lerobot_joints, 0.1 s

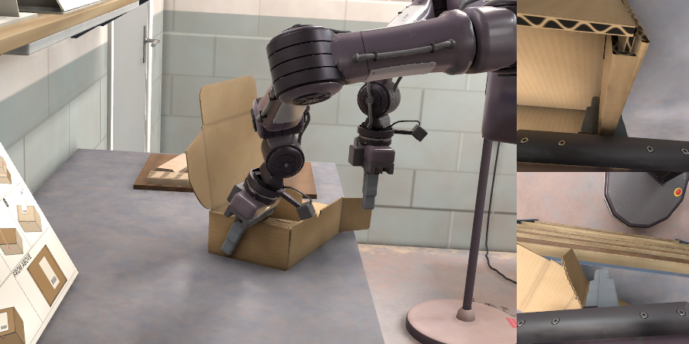R joints 92 28 -111 116 -70 -7 138, 363 -77 938, 1 0 -100, -63 78 0, 0. L joints 79 41 -109 99 -49 -33 140, 536 162 884, 44 0 -90, 0 100 0, 9. Torso joints 812. Base. Camera -140 1432 1412, 43 -87 -26, -89 -46 5
{"right_j1.pos": 92.4, "right_j2.pos": 27.6, "right_j3.pos": -111.4, "right_j4.pos": 116.0, "right_j5.pos": -70.4, "right_j6.pos": -7.4, "right_j7.pos": 137.9, "right_grip.pos": 0, "left_j1.pos": 79.4, "left_j2.pos": 40.7, "left_j3.pos": -109.0, "left_j4.pos": 98.6, "left_j5.pos": -48.7, "left_j6.pos": -32.9, "left_j7.pos": 140.4, "left_grip.pos": 8, "t1.pos": 812.5, "forward.pos": 0.0, "left.pos": 0.0, "turn_left.pos": 0.0}

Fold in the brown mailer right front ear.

{"right_j1.pos": 91.6, "right_j2.pos": 27.0, "right_j3.pos": -111.8, "right_j4.pos": 114.9, "right_j5.pos": -70.0, "right_j6.pos": -7.3, "right_j7.pos": 136.3, "right_grip.pos": 0, "left_j1.pos": 78.2, "left_j2.pos": 40.8, "left_j3.pos": -110.4, "left_j4.pos": 98.3, "left_j5.pos": -44.3, "left_j6.pos": -35.1, "left_j7.pos": 138.5, "left_grip.pos": 6, "t1.pos": 813.6, "forward.pos": 0.0, "left.pos": -0.1, "turn_left.pos": 0.0}
